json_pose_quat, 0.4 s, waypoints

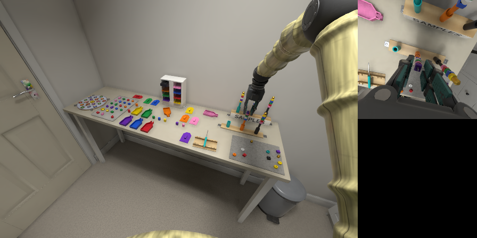R 893 -309 969, 1 0 -100, -24 -97 0, 27. Camera 136 12 1455, 78 11 -62, 14 -99 0
{"arm": {"position": [0.893, -0.309, 0.969], "rotation": [0.001, -0.992, 0.123, -0.003], "gripper": 0.027}}

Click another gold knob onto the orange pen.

{"arm": {"position": [0.889, -0.308, 0.970], "rotation": [0.001, -0.992, 0.123, -0.004], "gripper": 0.028}}
